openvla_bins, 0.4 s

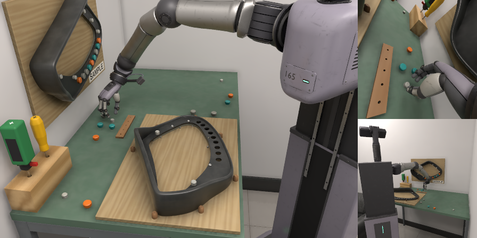R -249 -22 1159, 2 87 49, -74 34 -58, 20, tips 13 23 105, 20 56 105, 5 56 105, -8 34 55. Base. Camera 583, -1 -87 -49

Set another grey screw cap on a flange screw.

128 128 128 128 128 128 65 128 128 128 128 128 128 128 128 128 128 128 128 128 128 128
